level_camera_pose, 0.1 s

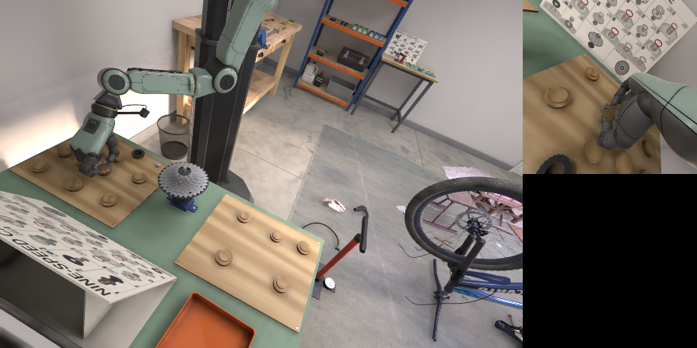R -338 620 540, 0 100 -1, -25 -1 -97, 24, tips 22 26 129, 22 86 130, 8 53 82, -13 50 73. Base. Camera 637, 18 68 71, 97 -26 0
R415655385500600499475499403024t500500500i500500500m500500500r500500500 B500500500

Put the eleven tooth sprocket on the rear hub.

R415652385500600499475499403009t500502499i500497499
